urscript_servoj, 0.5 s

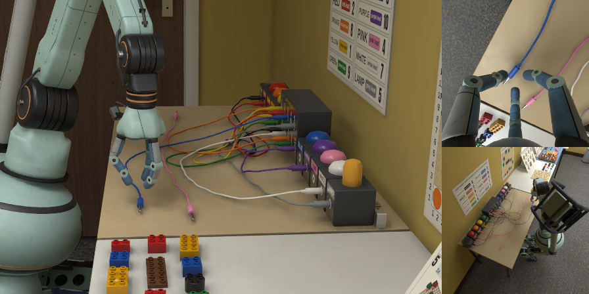R joints 82 8 116 15 56 -78, 81 -389 798, -3 1 -100, 97 -23 -3, 31, tips 0 -24 147, 21 12 147, -21 11 147. Torso joints 26. Base. Camera -372 -1710 1292, 41 86 -29, 90 -43 1
servoj([1.4316, 0.1417, 2.0297, 0.2652, 0.9714, -1.3545])
rq_move(199)
set_thumb([0.000, -0.024, 0.147])
set_index([0.021, 0.012, 0.147])
set_middle([-0.021, 0.011, 0.147])
set_torso([0.026])
set_base([0.000, 0.000, 0.0000])

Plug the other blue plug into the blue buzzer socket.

servoj([1.4323, 0.1417, 2.0323, 0.2506, 0.9710, -1.3356])
set_middle([-0.021, 0.012, 0.147])
set_base([0.000, 0.000, 0.0003])
